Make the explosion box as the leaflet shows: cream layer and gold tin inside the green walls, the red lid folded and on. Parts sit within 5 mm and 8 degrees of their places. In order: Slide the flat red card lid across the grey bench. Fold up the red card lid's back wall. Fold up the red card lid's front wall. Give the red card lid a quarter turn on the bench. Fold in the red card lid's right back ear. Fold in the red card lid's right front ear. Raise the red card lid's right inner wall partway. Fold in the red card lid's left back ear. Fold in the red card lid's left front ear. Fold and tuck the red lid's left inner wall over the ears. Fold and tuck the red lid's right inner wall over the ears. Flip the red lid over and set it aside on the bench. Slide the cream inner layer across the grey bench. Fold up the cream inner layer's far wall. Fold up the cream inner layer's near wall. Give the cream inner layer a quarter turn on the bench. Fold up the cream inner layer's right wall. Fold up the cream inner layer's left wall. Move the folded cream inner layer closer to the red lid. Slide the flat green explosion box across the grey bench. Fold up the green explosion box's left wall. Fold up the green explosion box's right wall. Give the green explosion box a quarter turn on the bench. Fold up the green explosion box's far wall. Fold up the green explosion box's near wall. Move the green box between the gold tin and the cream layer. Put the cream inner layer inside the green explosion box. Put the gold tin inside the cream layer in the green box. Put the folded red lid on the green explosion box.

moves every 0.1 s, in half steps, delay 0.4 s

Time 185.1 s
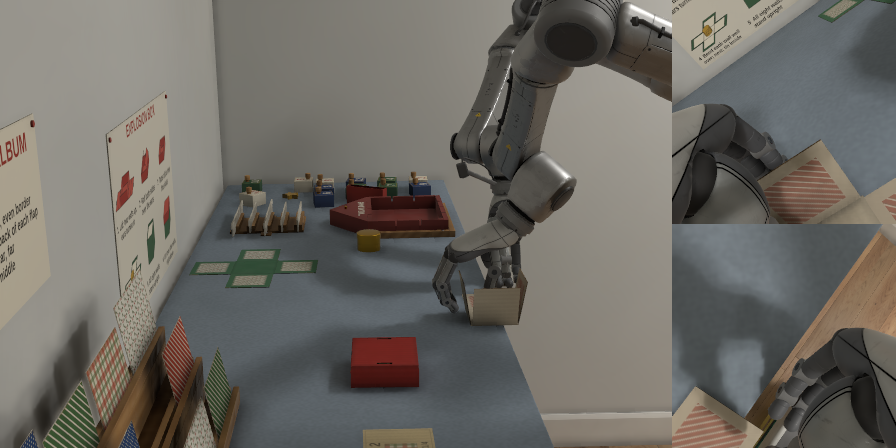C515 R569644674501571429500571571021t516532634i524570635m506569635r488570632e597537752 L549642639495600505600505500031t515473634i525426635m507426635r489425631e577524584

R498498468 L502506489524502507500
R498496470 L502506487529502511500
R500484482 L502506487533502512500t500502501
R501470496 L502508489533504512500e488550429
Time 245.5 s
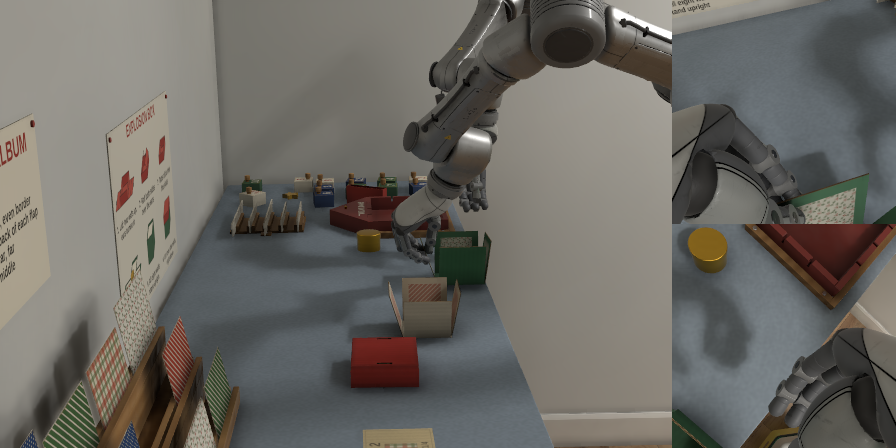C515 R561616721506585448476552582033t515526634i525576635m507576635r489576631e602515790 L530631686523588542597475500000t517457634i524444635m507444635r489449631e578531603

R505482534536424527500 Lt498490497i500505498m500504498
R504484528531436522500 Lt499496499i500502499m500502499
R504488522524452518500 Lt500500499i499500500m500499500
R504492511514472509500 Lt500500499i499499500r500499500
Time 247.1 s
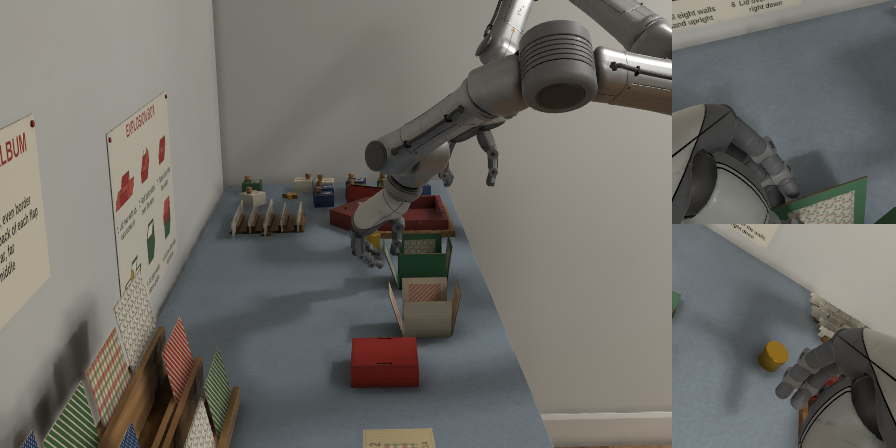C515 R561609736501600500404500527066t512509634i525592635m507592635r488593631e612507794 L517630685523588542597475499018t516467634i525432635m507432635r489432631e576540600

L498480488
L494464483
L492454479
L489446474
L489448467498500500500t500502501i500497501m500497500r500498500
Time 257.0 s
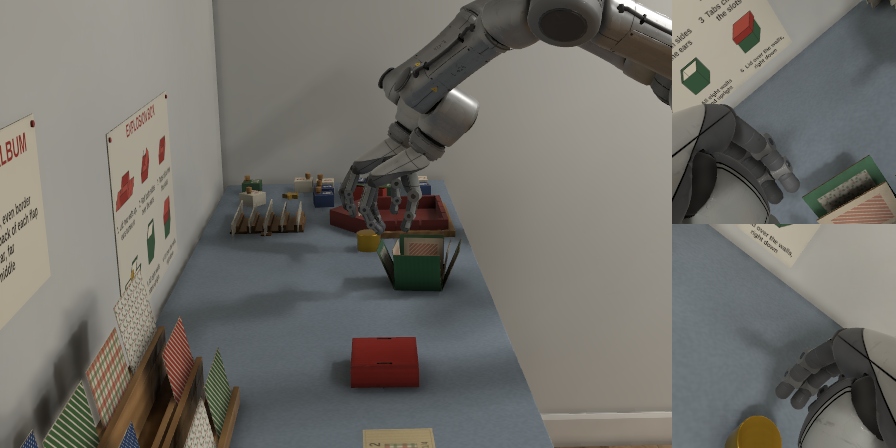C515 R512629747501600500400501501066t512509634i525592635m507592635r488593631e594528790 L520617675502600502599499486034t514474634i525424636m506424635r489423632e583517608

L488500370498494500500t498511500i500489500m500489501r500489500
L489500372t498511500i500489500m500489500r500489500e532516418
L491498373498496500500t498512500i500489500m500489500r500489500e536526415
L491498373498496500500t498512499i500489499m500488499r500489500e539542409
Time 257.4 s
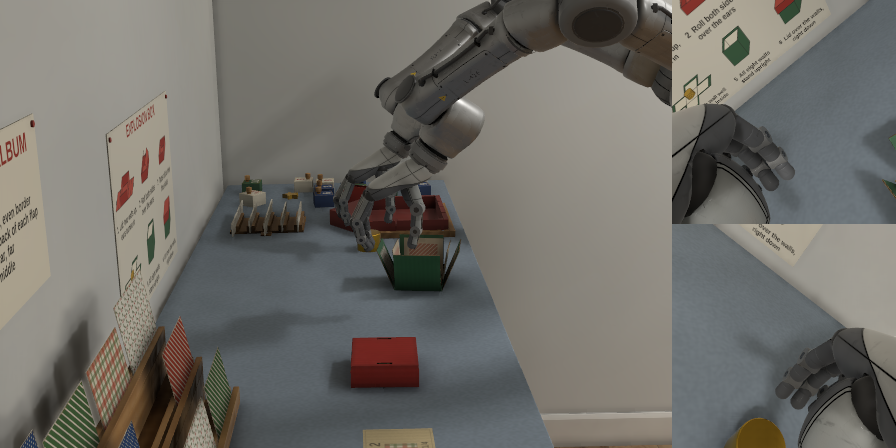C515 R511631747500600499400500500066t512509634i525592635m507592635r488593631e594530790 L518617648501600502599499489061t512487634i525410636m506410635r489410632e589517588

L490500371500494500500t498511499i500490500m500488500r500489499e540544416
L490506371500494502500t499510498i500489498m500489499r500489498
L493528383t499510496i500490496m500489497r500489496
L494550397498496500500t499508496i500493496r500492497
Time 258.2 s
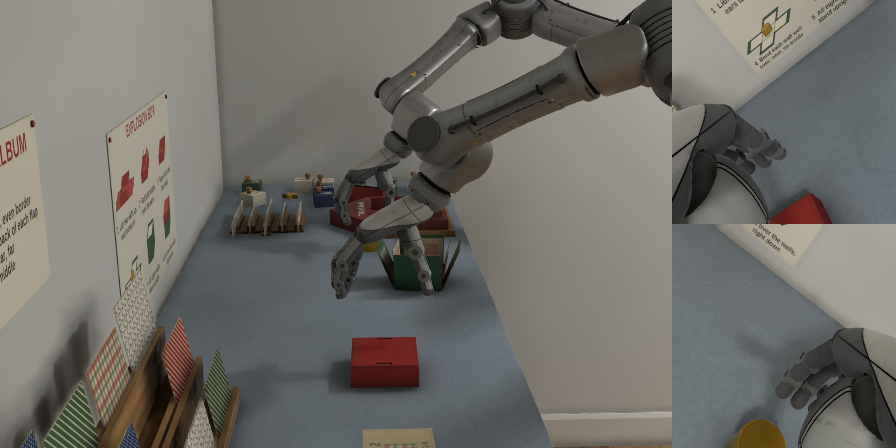C515 R511631747499600500400499500066t512509634i525592635m507592635r488593631e594530790 L513622597500600501600500496104t508514631i525387635m507383633r489382628e605530557

L502498502i500496497
Li500496497
R502502500 Li500496497
R502516500 Li500496497
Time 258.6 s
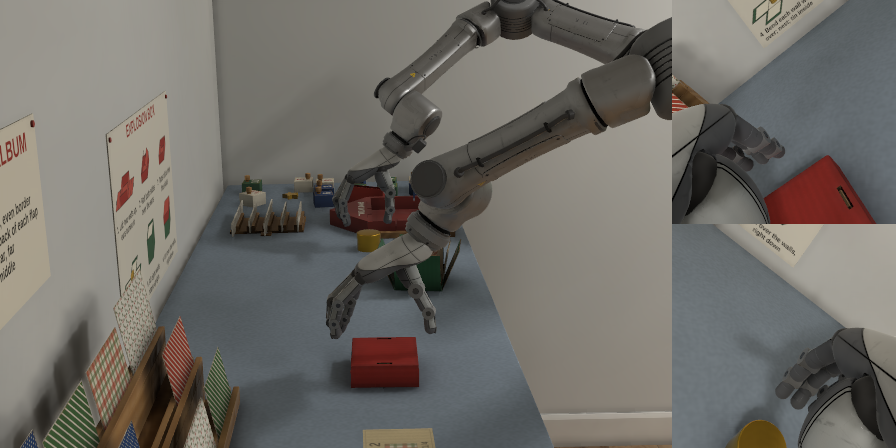C515 R510631747500600500400500500066t512509634i525592635m507592635r488593631e594530790 L512631591501600500600499496104t508516629i525386634m507381632r489381628e604535555

R504530501 Li501496497
R504534501 Li501496497
R504530501 Li501496497
R502518500 Li500496497
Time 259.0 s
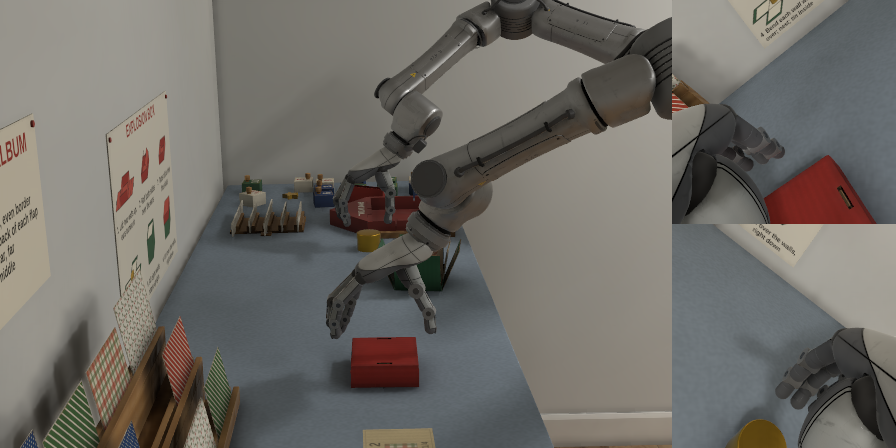C515 R510632747499600500400499500066t512509634i525592635m507592635r488593631e593530790 L512631591500600500600500496104t508516629i524386634m507381632r489381628e604535555

R502510500t500502500i500498500m500498500r500498500 Li500496497
Rt501505500i500494500m500495500r500495500 Li500495497
Rt501508500i500491500m500492500r500491500 Li500495497
Rt502510500i500489500m500490500r500490500 Li500495497
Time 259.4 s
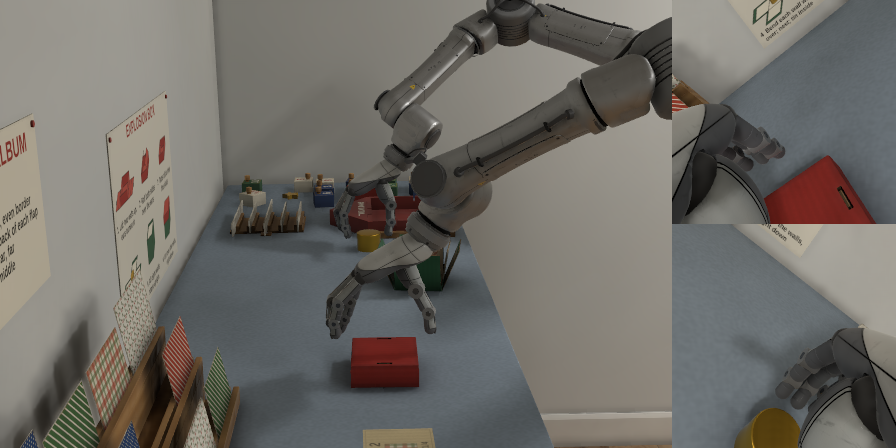C515 R511638747500600500400500500066t512509634i525592635m507592635r488593631e591534789 L512631591500600500600500496104t508516629i525386634m507381632r489381628e604535555

Rt502510500i500489500m500489500r500489500 Li500496497
Rt502510500i500495500m500490500r500495500 Li501496497
Rt500499500i499500500m500501500r500495500 Li501496497
Rt500506499i499498500m500500499r500497500 Li501496497
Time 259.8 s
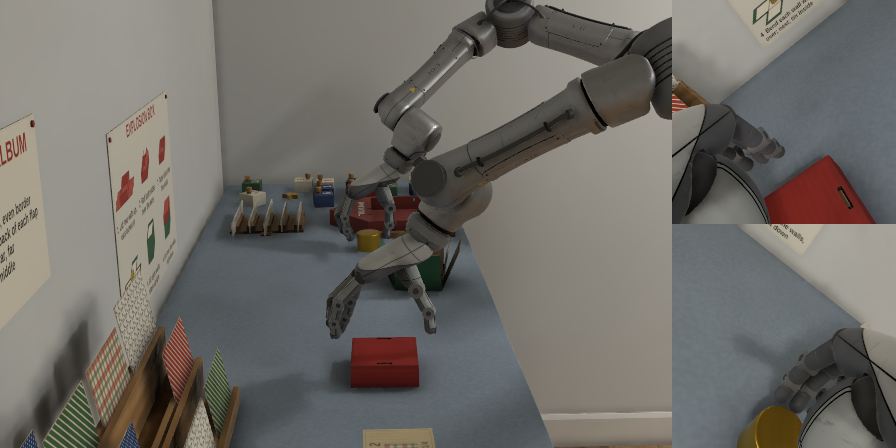C515 R511639747500600500400500500051t513517634i525584635m507585635r489585631e591534789 L512631591500600500600500496104t508516629i524386634m507381632r489381628e604535555

Rt501512498i499493499m500498499 Li500496497
Rt501517496i500490498m500495499 Li500496497
R504496501t501516497 Li500496497
R504488501t501517497i499488498m500493499r500497500 Li500496497
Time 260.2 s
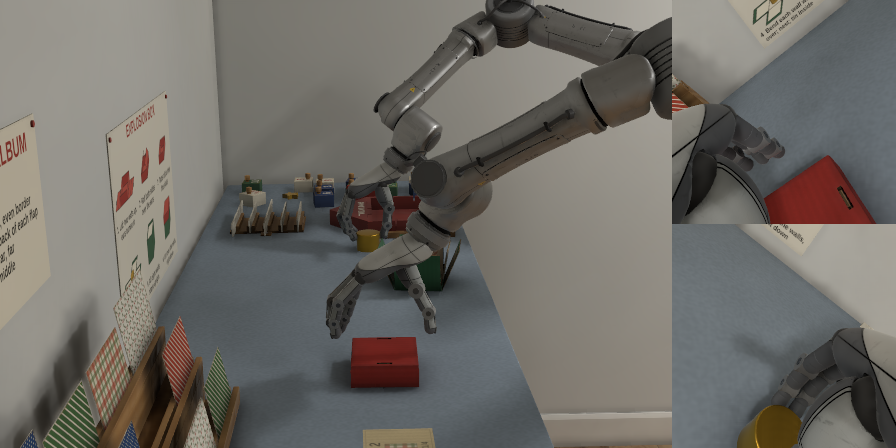C515 R511639747500600500400500500044t513520634i524580636m507581635r489577631e591534789 L512631591500600500600500496104t508516629i525386634m507381632r489381628e604535555

R502476500t501517497 Li500496497
R502446500t501517497 Li500496497
R504416497t501517497e520462506 Li501496497
R509396484t501517496e525448501 Li501496497
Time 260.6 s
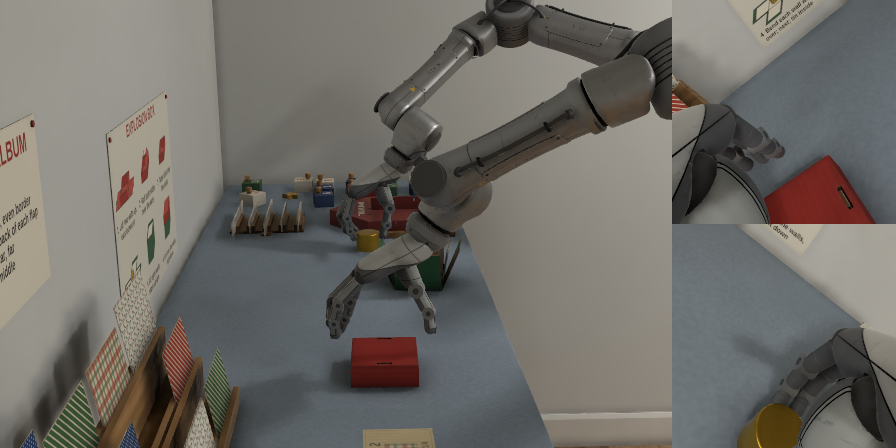C515 R511638747500600500400500500042t514521634i525579635m507581635r489575631e591534789 L512631591500600500600500496104t508516629i524386634m507381632r489381628e604535555

R517398464500502500500t501517496e518450490 Li501496497
R529430431500506498500t501517496e502456467 Li500496497
R538466403502508498500t501517497 Li500496497
R543490387502508500500t501517497 Li500496497
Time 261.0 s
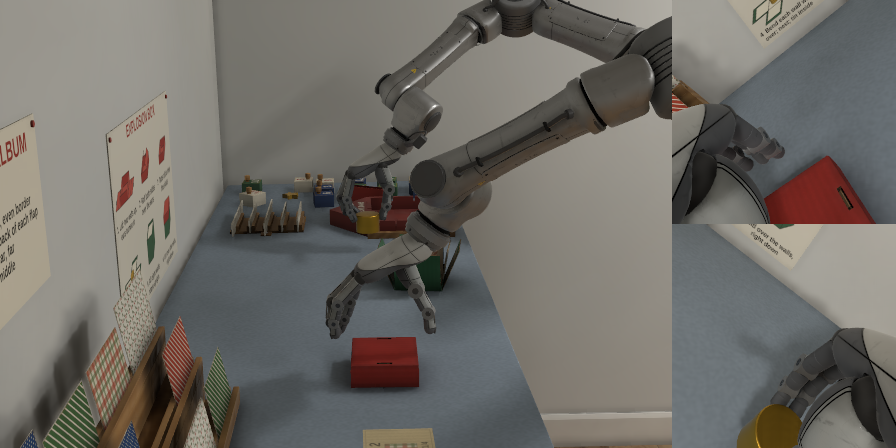C515 R511623746499600500400499501042t514521634i525579636m507580636r489573631e596525790 L512630591500600500600500496104t508516629i525386634m507381632r489381628e604535555

R546498385500508500500t501517497 Li500495497
R547500387500508500500t501517497 Li500495497
R547500389500508500500t501517497e471484406 Li501495497
R547500387500508500500t501518497e474486401 Li501496497
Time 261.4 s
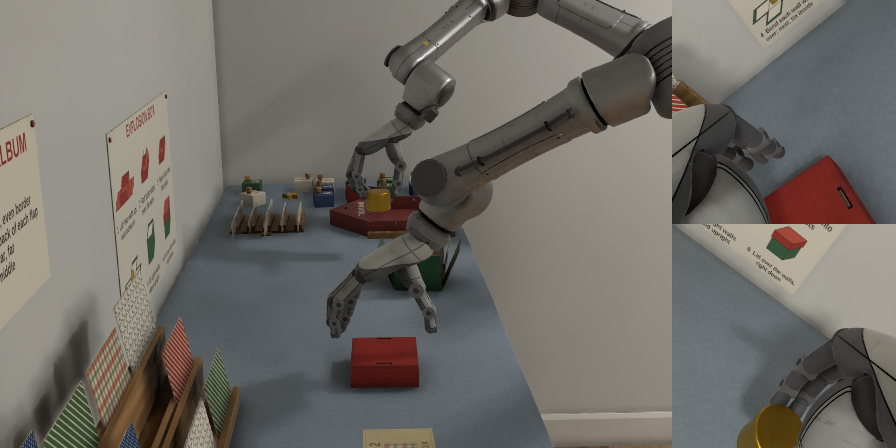C515 R518614728500600500400500505042t514521634i525579636m507580636r489573631e595516780 L512631591500600500600500496104t508516629i524386634m507381632r489381628e604535555

R545498389500506500500t501518497e476492403 Li501496497
R539498409500506498500t501517497e481498418 Li500496497
R529498433t501517496 Li500496497
R516500466500502500500t501517496 Li500496497
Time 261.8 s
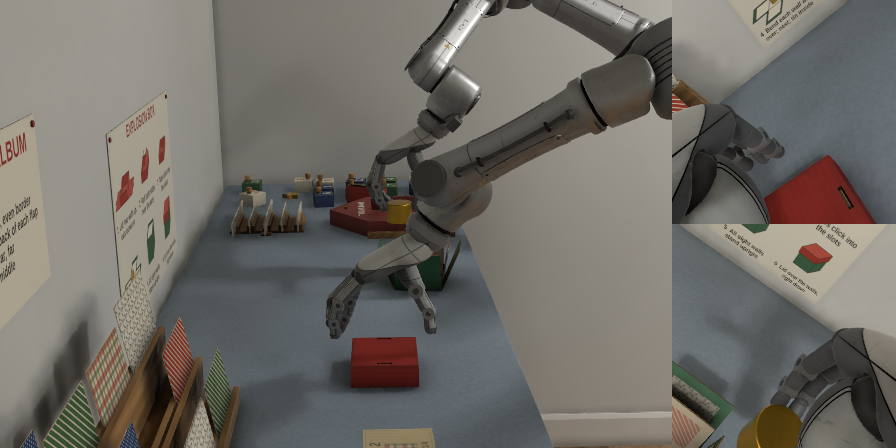C515 R527614704499600500401499512042t514521634i525579636m507580636r489573631e589512762 L512631591500600500600500496104t508516629i525386634m507381632r489381628e604535555

R506498489t501517496 Li500496497
R502498502t501517497 Li500496497
Rt501517497 Li500496497
Rt501517497 Li501496497
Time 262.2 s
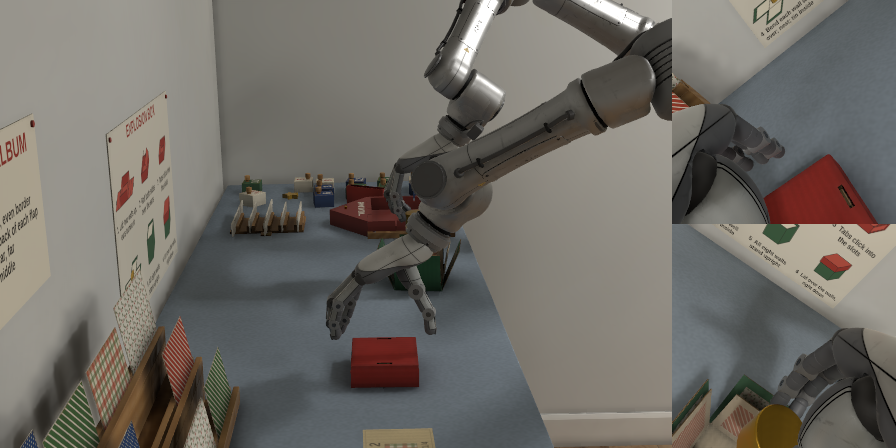C515 R533614689500600500401500515042t514521634i525579636m507580636r489573631e587510749 L512631590500600500600500496104t508516629i524386634m507381632r489381628e604535555

Rt501517497 Li501496497
Rt500517497 Li501496497
R503498504t500517497 Li500496497
Rt500517497 Li500496497
Rt500517497 Li500496497
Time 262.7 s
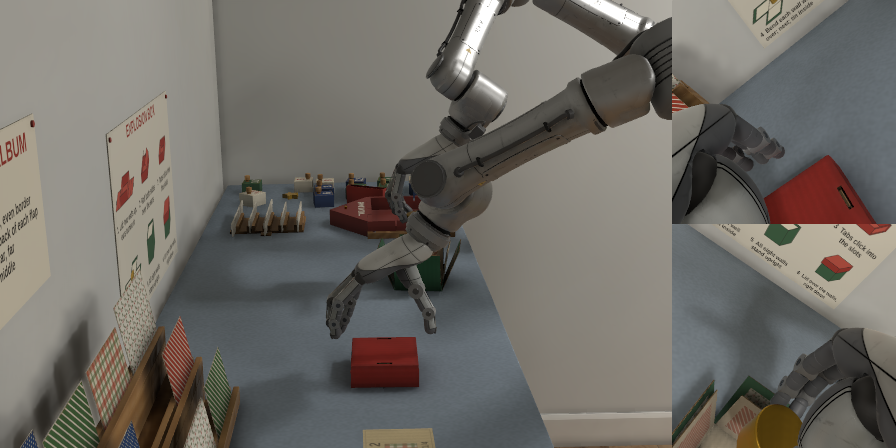C515 R533614689500600500401500515042t514521634i525578636m507580636r489573631e587510749 L512631590500600500600500496104t508516629i525386634m507381632r489381628e604535555

Rt500517497 Li500496497
Rt500517497 Li500496497
R502506502t500517497 Li500496497
R502522502t500517497 Li501495497
R502542502t500517497 Li501495497
R503558504t500517497 Li501495497
R503562504t500517497 Li500496497
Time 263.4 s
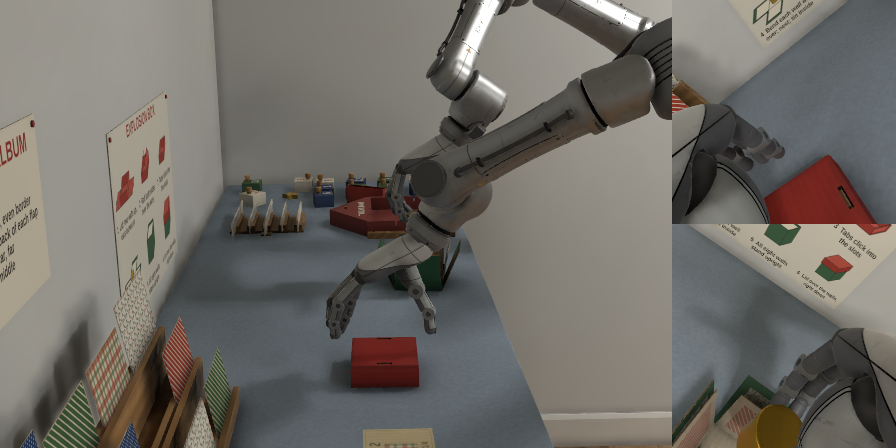C515 R533615689500600500401500515042t514521634i525578636m507580636r489573631e587511749 L512631590500600500600500496104t508516629i524386634m507381632r489381628e604535555

R502562502t500517497m500494498 Li500496497
R502554502t500517497 Li500496497
R504546501t500517497 Li500496497
R502532502t500518497 Li500496497
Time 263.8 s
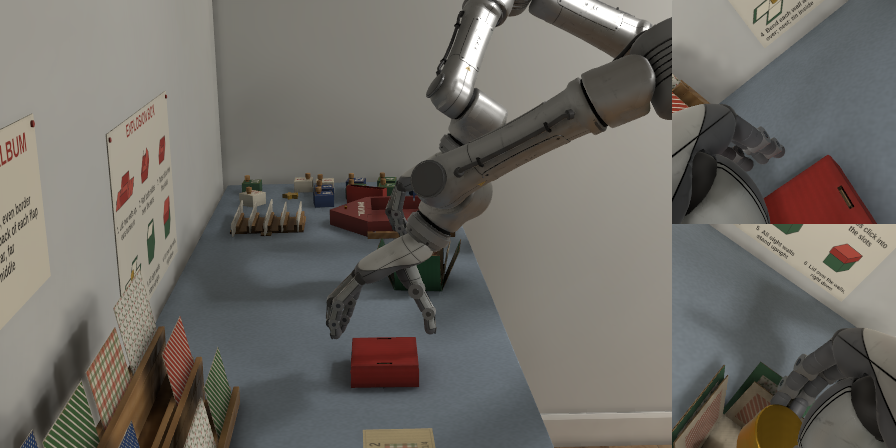C515 R533627689500600500401500515042t514521634i525578636m507580636r489573631e583517746 L512631590500600500600500496104t508516629i525386634m507381632r489381628e604535555

R502520502t500518497
R502512502t500518497 Li501496497
R502506502t500518496 Li501496497
R502502502t500518496 Li501496497
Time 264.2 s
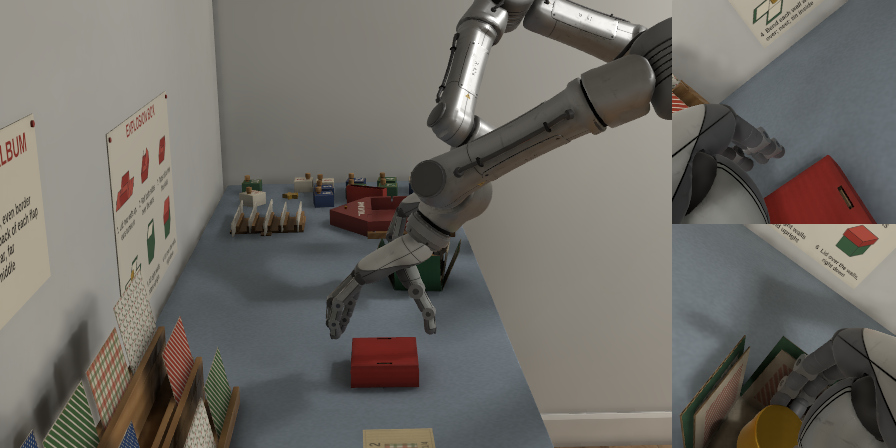C515 R533636689500600500401500515042t514521634i525578636m507580635r489573631e580524744 L512631590500600500600500496104t508516629i524386634m507381632r489381628e604535555

Rt500518496 Li500496497
Rt500509499i500495499m500497499 Li500496497
Rt500499500i500499500m500499500 Li500496497
Ri500501500m500501500r500501500 Li500496497
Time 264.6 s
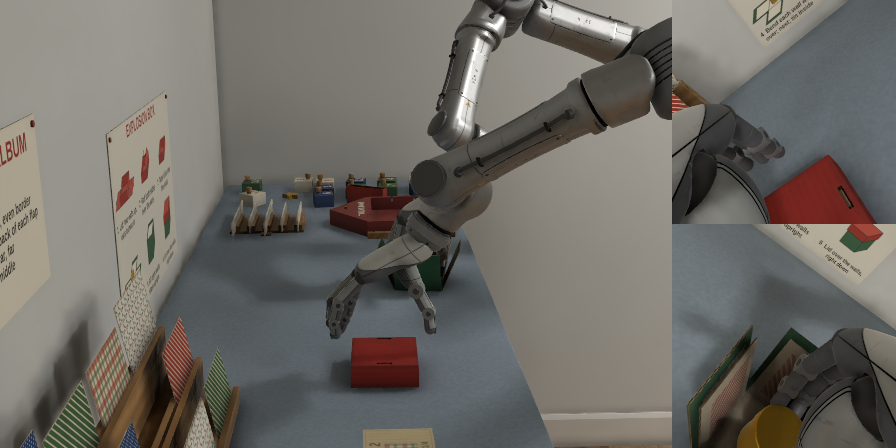C515 R533638689500600500401500515042t514521634i525578636m507580635r489573631e579525743 L512631590500600500600500496104t508516629i525386634m507381632r489381628e604535555

Li500496497
Rt500500499i500501500m500501500r500502500 Li500496497
Rt500499500i500501500m500502500r500502500 Li501496497
Rt499496500i500505500m500505500r500505500 Li501496497
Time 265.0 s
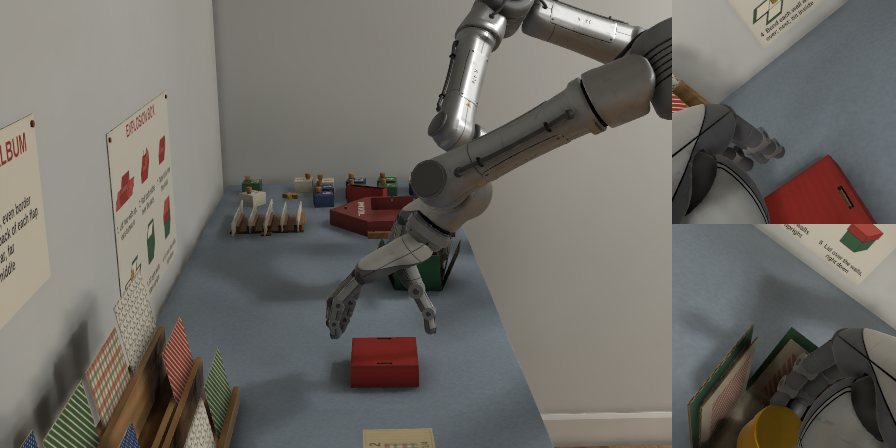C515 R533638689500600500401500515045t513519634i525579636m507581635r489574631e579525743 L512631590500600500600500496104t508516629i524386634m507381632r489381628e604535555

Ri500504500m500504500r500504500 Li501496497
Rt500498500 Li500495497
Li500495497
Li500495497
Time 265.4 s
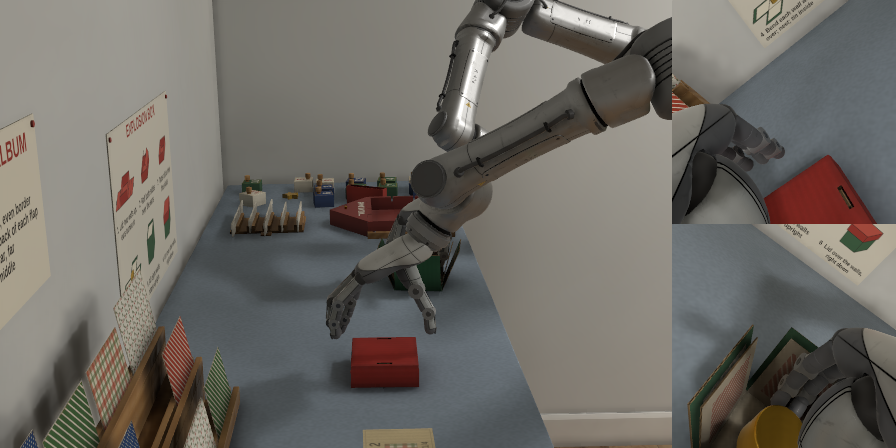C515 R533638689500600500401500515050t513517634i525583636m507584635r489577631e579525743 L512631590500600500600500496104t508516629i525386634m507381632r489381628e604535555

Li500496497
Li500496497
hold
Li501496497
R501494504e501496496 Li501496497
R501484504 Li501496497
R502468502 Li500496497
R502452502t500501500i500501500m500499500r500503500 Li500496497
R502438502r500506500 Li500496497
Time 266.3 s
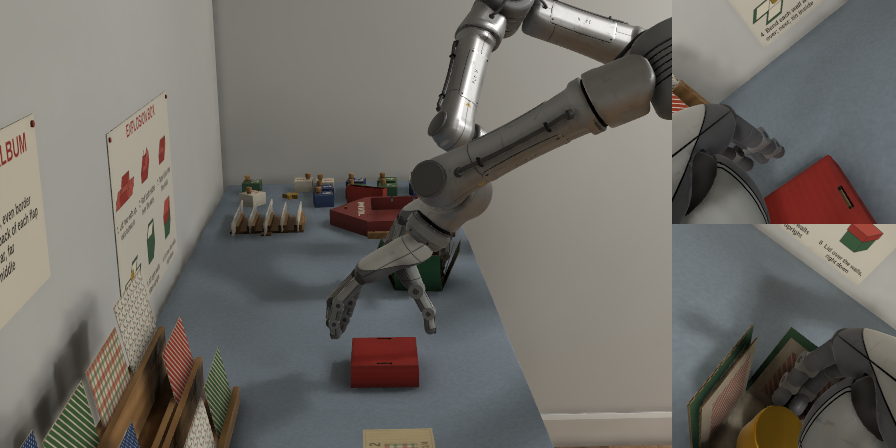C515 R533638689500600500401500515053t513515634i525584636m507585635r489579631e579525743 L512631590500600500600500496104t508516629i524386634m507381632r489381628e604535555

R502430502t500502500 Li500496497
R502430512490500502500i499500500 Li500496497
R504436530476500503500 Li500496497
R505454546464500505500t499497500i500503500m500503500r500504500 Li501496497
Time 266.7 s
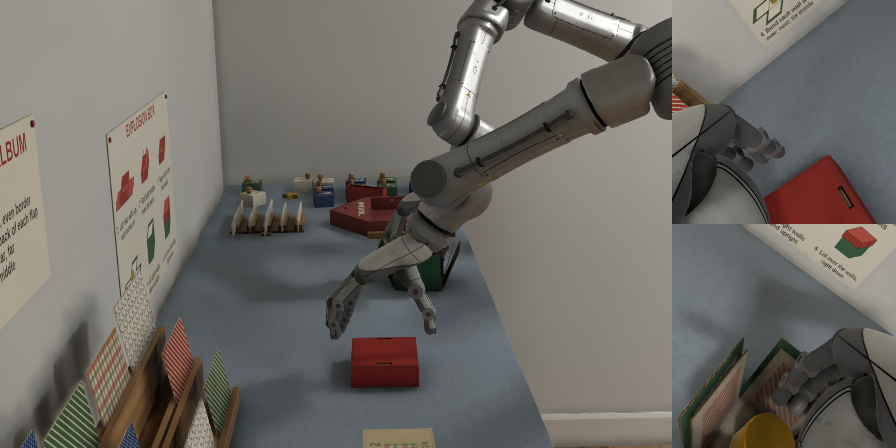C515 R533629689500600500401500515052t513516634i525585636m507585635r488582631e582519745 L512631590500600500600500496104t508516629i524386634m507381632r489381628e604535555

R507476556460500506500t499493500i500507500m500507500r500507500 Li501496497
R511492563456500505500t498490500i500510500m500510500r500510500 Li501496497
R513496573446500507500t498489500i500511500m500511500r500511500 Li500496497
R514500579440502508500t498489500i500511500m500511500r500511500 Li500496497
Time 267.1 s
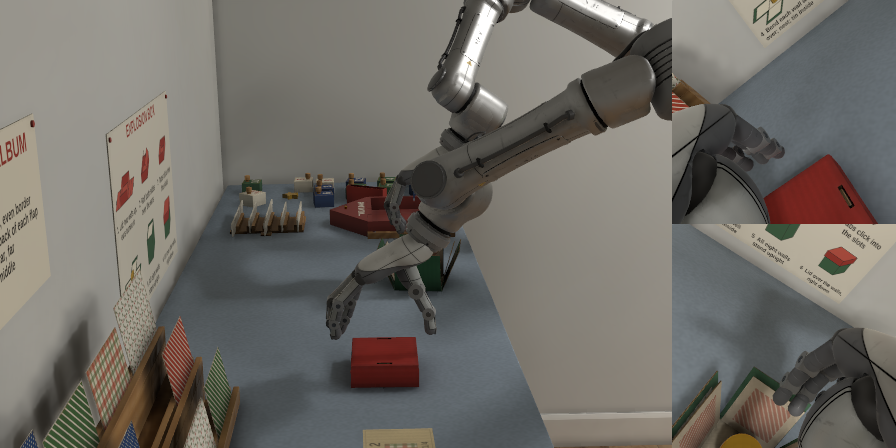C515 R533617692498599490401499515051t513517634i525585636m507585635r488585631e588512760 L512631590500600500600500496104t508516629i524386634m507381632r489381628e604535555

R514502581438502508500t498489500i500511500m500511500r500511500 Li500496497
R513512565440500508500t498489500i500511500m500511500r500511500 Li500495497
R508530539443500509500t498489499i500509499m500511500r500511500e547632603 Li500495497
R503546514449500508500t499490497i500509497m500511498r500511498 Li501495497
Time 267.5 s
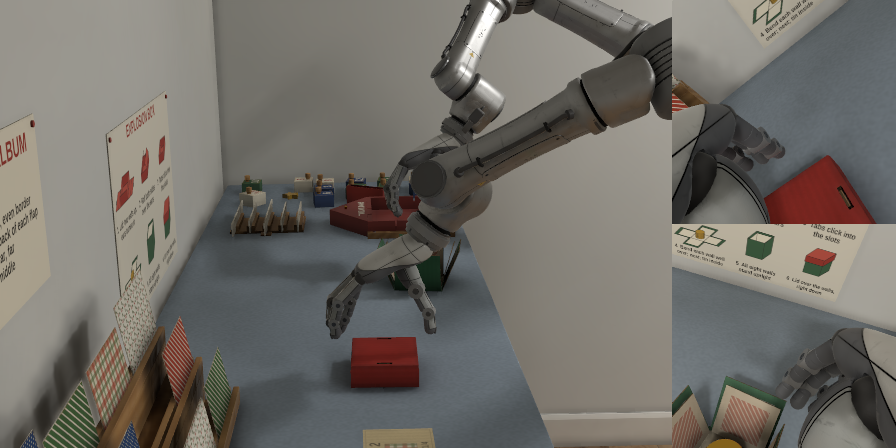C515 R535615704493590457401500515074t511506634i525596636m507596635r488597631e597522790 L512631590501600500600500496104t508516629i525386634m507381632r489381628e604535555

R498552490462500506500t499490495i500510495m499511496r500511496e513648542 Li501496497
R498546478476502505500t499488494i500515493m499511494r500510495e502626518 Li501496497
R498526480t499488494i500511493m500511493r500509494e497578505 Li500496497e495498507
Rt498487495i500514491m500512492r500508494e498536500 Li500496497
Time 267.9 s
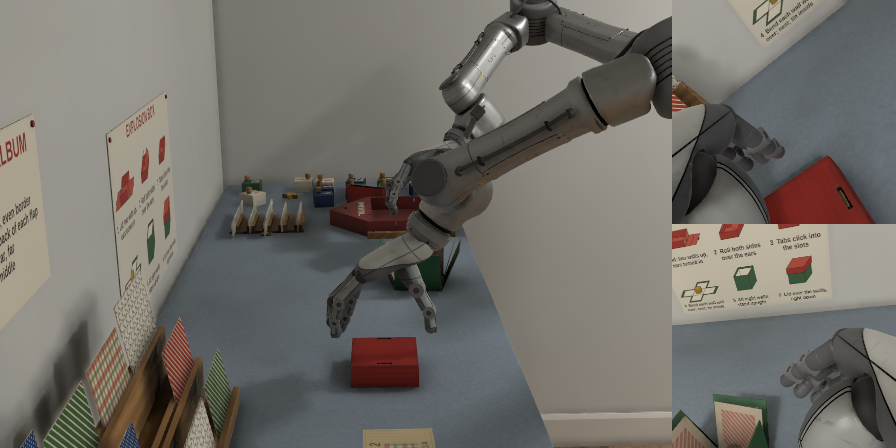C515 R536618714489565425401500515101t509492634i525609636m507610636r488611632e608546812 L512630591500600500600500496104t508516629i524386634m507381632r489381628e604535555

Rt499489494i500514490m500512492r501508494 Li500496497
Rt499489491i500513489m500511491r501509493 Li500496497
Rt499491492i500511490m500509492r500511491 Li500496497
Rt500494494 Li500496497
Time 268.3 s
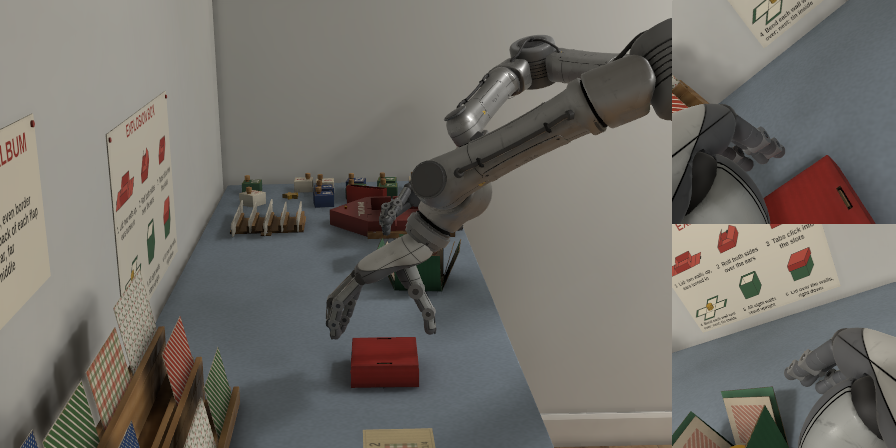C515 R535624711487553416401499515103t507477627i525621630m506625627r488624624e609563815 L512630591500600500600500496104t508516629i525386634m507381632r489381628e604534556

Rr500507495 Li501496497
Li501496497
Li501496497
R502510491496500501500r500500499 L502512502i500496497
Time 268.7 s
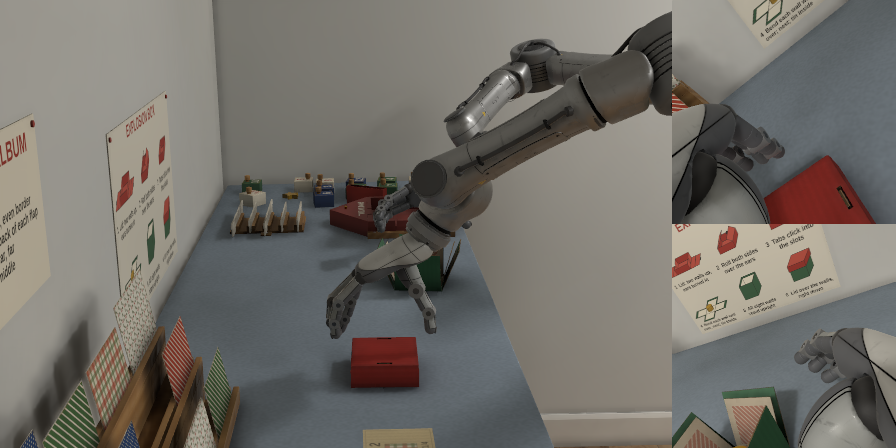C515 R535625711487553416401500515103t506465618i525636618m506637618r489635616e609563816 L512631591500600500600500496104t508516629i524386634m507381632r489381628e603534556

R500528478494500499500e490556490 L503534504500498502500i500496497
R495544466492500500500e491592487 L503548504i500496497
R494550462490500502500e494606483 L500546502i501495497m500501500
R497544466492500502500e498598480 L502532500t500497502i500505501m500505502r500504502
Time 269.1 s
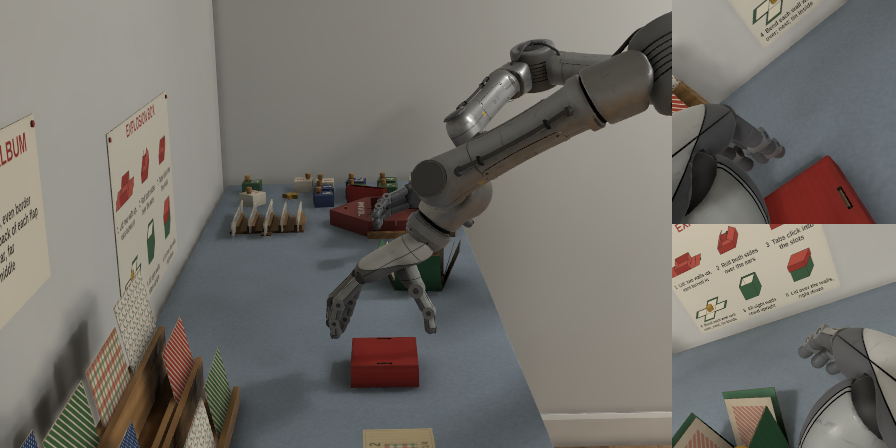C515 R535625710487552416401499515103t506463616i525638616m506638617r489639613e609565815 L512631591500600500600500496104t508516629i525386634m507381632r489381628e603535556

R498532472e498574480 L502512500t501493504i500509501m500508503r500507503
R500518482t500504503i500496504m500496504r500497503e499548486 L504502499t501490504i500511501m500510503r500510503
R502508491t500506507i500493507m500493507r500493506e498522492 Lt502489502i500507499m500511501r500511502
R502500498t501511509i500490509m500490509r500490509e497506496 Lt502489501i500501499m500505500r500507501
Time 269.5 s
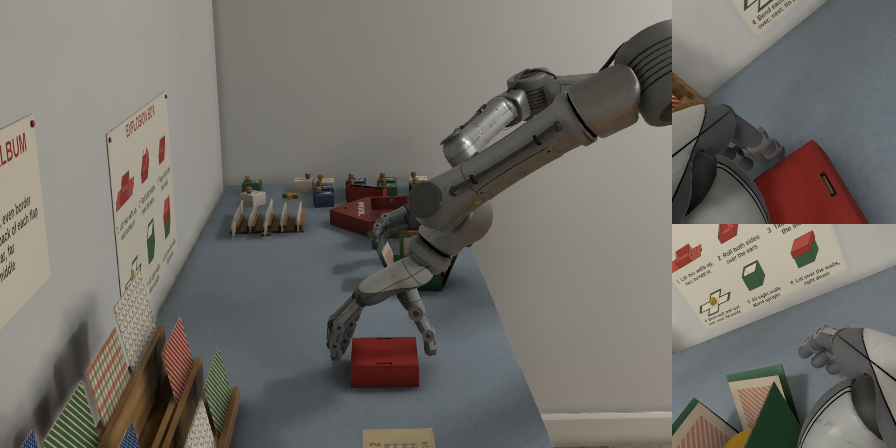C515 R534635702487547413401500515103t506463616i525638616m506638617r489639612e608583813 L512641591500600500600500497104t508515630i524390636m507384633r489383629e600538558

Rt501512508i500489509m500489509r500489509e495498497 Lt499504499i500498500m500504500r500505500
Rt502513505i500488508m500488508r500489509 Lt500501500i500502500m500501500r500505500
Rt501510504i500488507m500488507r500489508 Lt500493501i500507501m500503500r500507500
Rt501506502i500488507m500488507r500489507 Lt501484502i500508501m500503500r500503500
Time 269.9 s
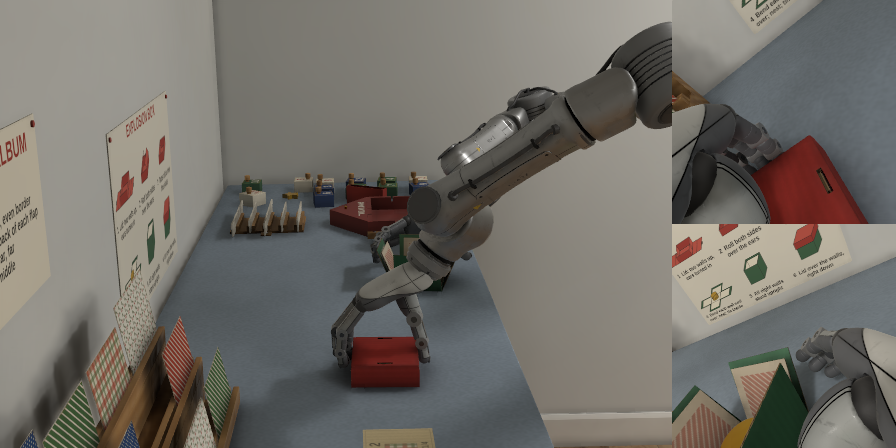C515 R534637700487547413401500515103t506471624i525630624m506630624r489631619e608589811 L512641591500600500600500497094t510505633i525396635m507394635r489394632e600538558

Ri500489506m500489505r500489505 Lt501482502i500508501m500503500
Rt500502501i500488504m500489503r500489503 Lt500484502i500509501m500503500r500503500
Rt501506504i500488502m500489501r500489501 Lt500485502
Rt501509505i500495500m500495500r500494500 Lt500485502
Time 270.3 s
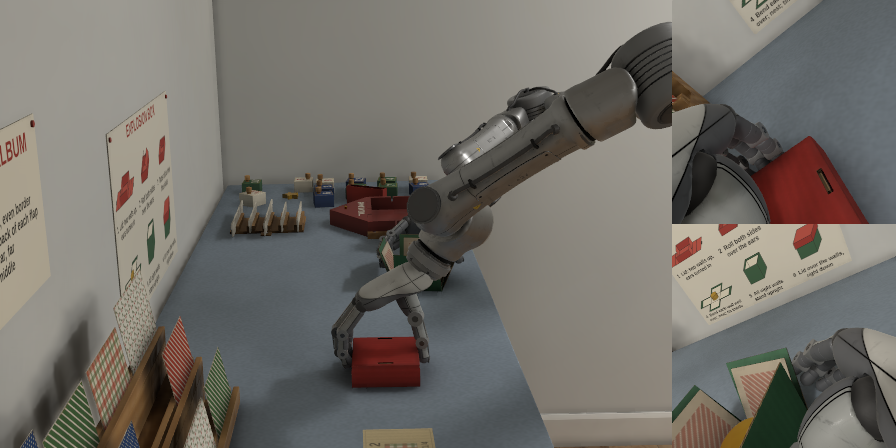C515 R534637700487547413401500515103t508483629i525617633m506616634r489617629e608589811 L512641591500600500600500497092t510505633i525397635m507396635r489397631e600538558

Rt502511503i500498499m500496499r500495500 Lt500485502
Rt502511502i500498500m500497500r500496500 Lt500485502
Rt500504501i500498500m500498500 Lt500485502
Rt500505501i500494500m500496500 Lt500485502
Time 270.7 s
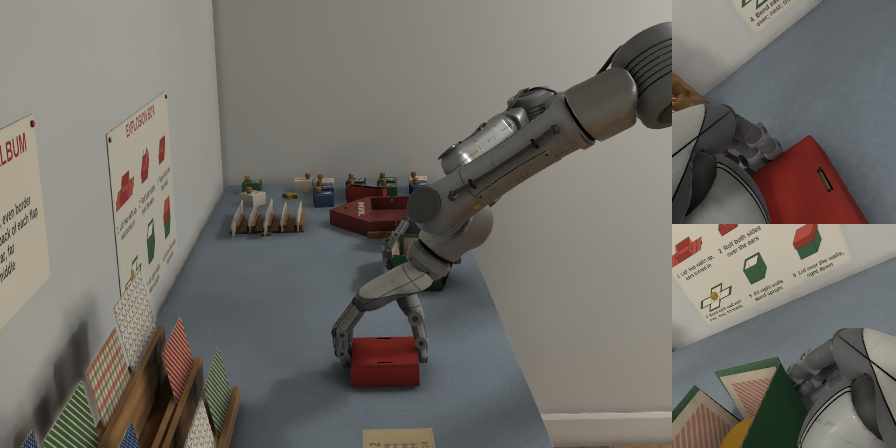C515 R534637700487547413401500515101t508487632i524604636m506605636r489606631e608589811 L512641591500600500600500497092t510505633i525397635m507396635r489397631e600538558

Rt500510502i500492501m500496500 Lt500485502
Rt500512502i500492501m500495500 Lt500485502
Rt500511501i500493500m500496500r499492500 Lt499485502
Rt499506500 L502492502t499485502
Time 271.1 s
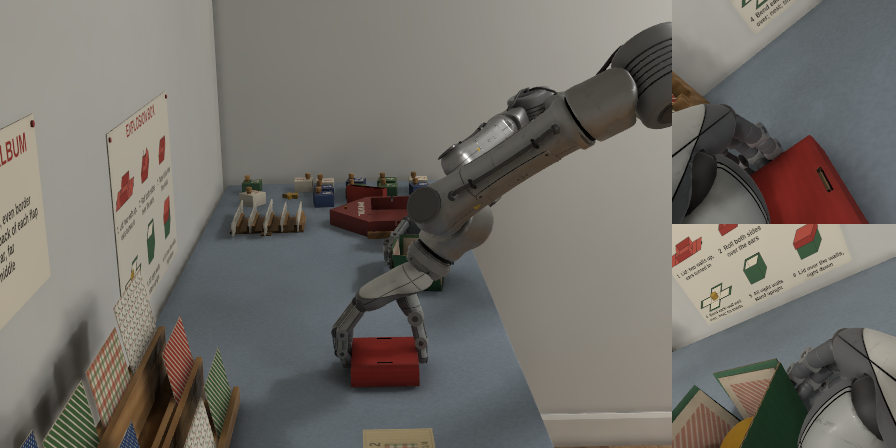C515 R534637700487547413401500515087t510497634i524600636m506601635r489602631e608589811 L512641591500600500600500497092t510505634i525397635m507396635r489397631e600538558

Rt499506500m500497500 L504482501t499485501i499509501
Rt499506500i500496500m500496500r500496500 L504454501t499485501
Rt499504500i500497500 L503418504t499485501
Rt499501499i500499500m500498500 L506394521t499486502
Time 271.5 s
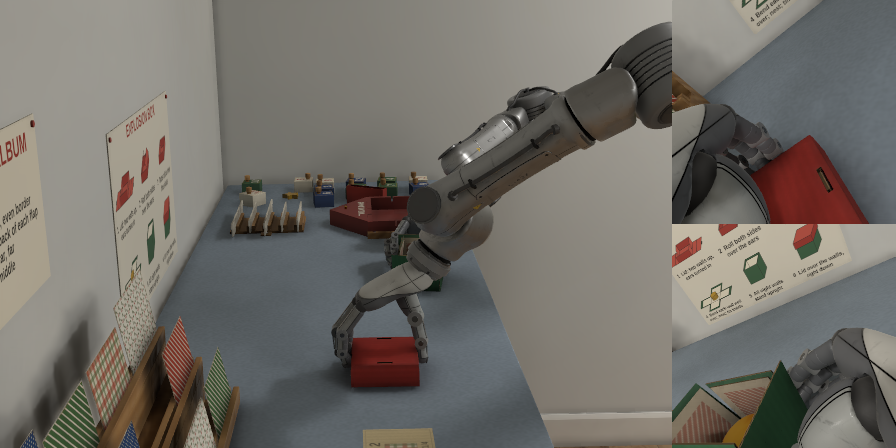C515 R534637700487547413401500515076t511504635i525595636m506598635r488595631e608589811 L512640591500600500600500497092t510505634i525397635m507396635r489397631e600538558

Rt499499499i500501500 L513388546500502500500t499486502
Rt499498499m500499500 L520410582500504498500t499486502
Rt499500500i500499500m500498500r500499500 L527446613498506498500t499485502r500504501e479452547
Ri500499500r500497500 L530478631498508500500t499485502e462458565
